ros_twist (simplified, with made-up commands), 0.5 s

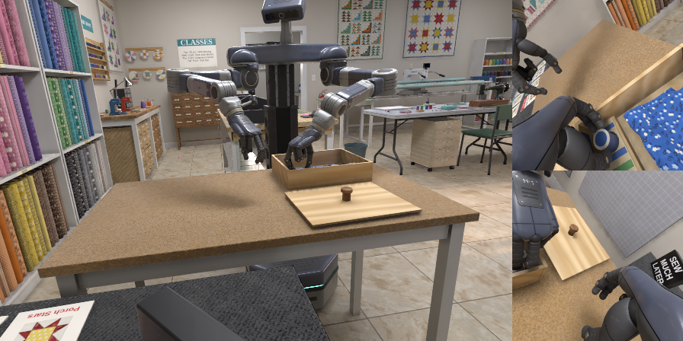R 546 -260 131, 0 0 -100, 86 50 0, 49, tips 15 15 125, 24 79 126, 6 79 126, -10 40 66, -22 39 60. L 491 -87 69, 0 -1 -100, 0 100 -1, 35, tips 15 -21 124, 24 -70 126, 6 -71 125, -10 -42 56, -22 -42 51. Base. Camera 1476 -393 360, -95 15 -28, 17 98 -5

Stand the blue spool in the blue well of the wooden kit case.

right_twist: {linear: {x: 0.000, y: 0.000, z: 0.000}, angular: {x: 0.00, y: 0.00, z: 0.00}}
right_gripper: {position: 0.049}
right_thumb: {thumb_x: 0.000, thumb_y: 0.000, thumb_z: 0.000}
right_index: {index_x: 0.000, index_y: 0.000, index_z: 0.000}
right_middle: {middle_x: 0.000, middle_y: 0.000, middle_z: 0.000}
right_ring: {ring_x: 0.000, ring_y: 0.000, ring_z: 0.000}
right_little: {little_x: 0.000, little_y: 0.000, little_z: 0.000}
left_twist: {linear: {x: 0.001, y: 0.000, z: 0.013}, angular: {x: 0.01, y: -0.01, z: 0.01}}
left_gripper: {position: 0.035}
left_thumb: {thumb_x: 0.000, thumb_y: 0.000, thumb_z: 0.000}
left_index: {index_x: 0.000, index_y: 0.000, index_z: 0.000}
left_middle: {middle_x: 0.000, middle_y: 0.000, middle_z: 0.000}
left_ring: {ring_x: 0.000, ring_y: 0.000, ring_z: 0.000}
left_little: {little_x: 0.000, little_y: 0.000, little_z: 0.000}
cmd_vel: {linear: {x: 0.000, y: 0.000}, angular: {z: 0.000}}
